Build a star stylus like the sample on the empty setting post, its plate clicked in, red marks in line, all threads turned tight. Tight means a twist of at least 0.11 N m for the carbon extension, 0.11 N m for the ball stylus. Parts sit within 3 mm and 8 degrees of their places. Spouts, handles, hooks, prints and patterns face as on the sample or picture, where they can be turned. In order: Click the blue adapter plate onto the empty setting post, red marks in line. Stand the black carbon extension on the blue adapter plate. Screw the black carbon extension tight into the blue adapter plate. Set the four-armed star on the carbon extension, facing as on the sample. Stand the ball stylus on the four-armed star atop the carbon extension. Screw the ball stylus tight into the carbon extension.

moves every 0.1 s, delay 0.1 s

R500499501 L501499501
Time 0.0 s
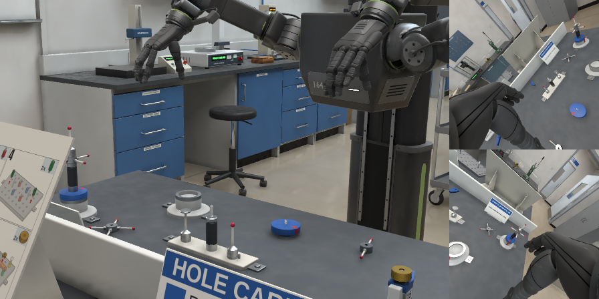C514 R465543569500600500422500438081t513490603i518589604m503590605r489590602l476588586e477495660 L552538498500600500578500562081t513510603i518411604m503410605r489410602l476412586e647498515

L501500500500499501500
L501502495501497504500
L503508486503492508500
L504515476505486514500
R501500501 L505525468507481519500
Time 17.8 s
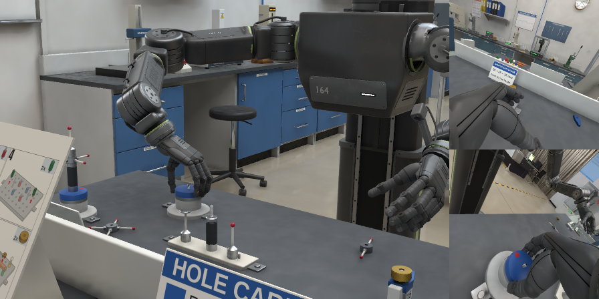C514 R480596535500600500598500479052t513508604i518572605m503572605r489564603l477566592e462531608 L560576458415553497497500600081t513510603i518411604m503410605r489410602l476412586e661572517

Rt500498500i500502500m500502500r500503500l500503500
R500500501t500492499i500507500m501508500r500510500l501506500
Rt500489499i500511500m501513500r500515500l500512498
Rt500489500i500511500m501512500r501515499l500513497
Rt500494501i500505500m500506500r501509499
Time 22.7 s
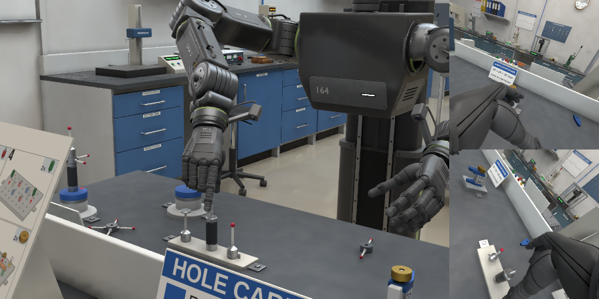C514 R494583483500600500486500401061t513490603i513589604m505538568r491534568l482532570e483510574 L560577458415553497497500600081t513510603i518411604m503410605r489410602l476412586e661572517

Rr500500498l500502495
R500502502t500504501i500495501m500500499r500500497l500500497
R500509503t500509501i500490501e497512499
R500515503t500512501i500488501e495519500
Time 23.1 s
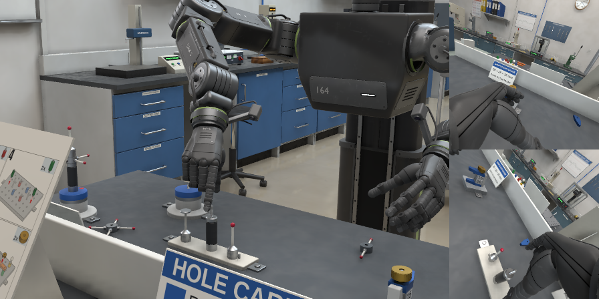C514 R494583483500600500486500401059t513490604i513587605m505537563r492534558l482533551e483510574 L560577458415553497497500600081t513510603i518411604m503410605r489410602l476412586e661572517

R500520503t500513500i500491499r500500499e494526500
R500519502t500511500i500492499e495525501
R500517502t500512500i500490500
R500512502i500491500
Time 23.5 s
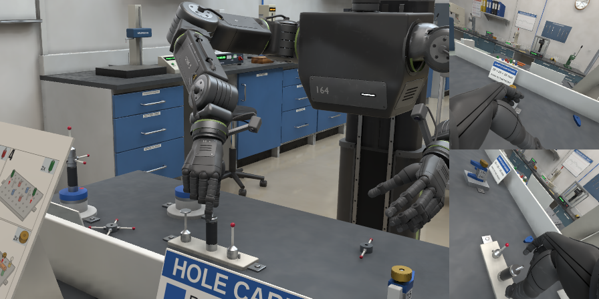C514 R494589483500600500486500401037t513505605i513573605m505537563r492534556l482532550e481517575 L559577458415553497497500600081t513510603i518411604m503410605r489410602l476412586e661572517

Rt500510499i500491499m500500499r500500499
Rt500498500i500499500m500499500
Rt500502500i500497500
Rt500503500i500496500
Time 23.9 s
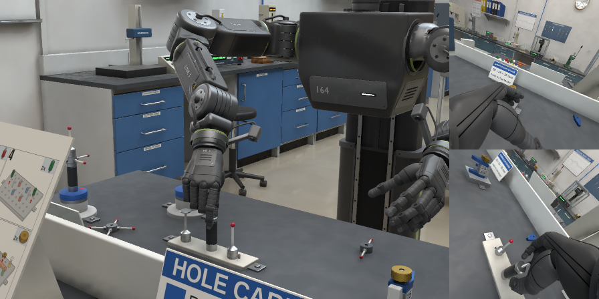C514 R494592483500600500486500401024t513514604i513564605m505536562r492534555l482532550e481520575 L560577458415553497497500600081t513510603i518411604m503410605r489410602l476412586e661572517

Rt501522495i502478495m500500498r500500499l501501499
R500499501t500503500i500499500m500501500r500500501l501500500
Rt500503500i500498500m500501500r500501500
Rt500504500i500497500m500500498r500501498l500500499
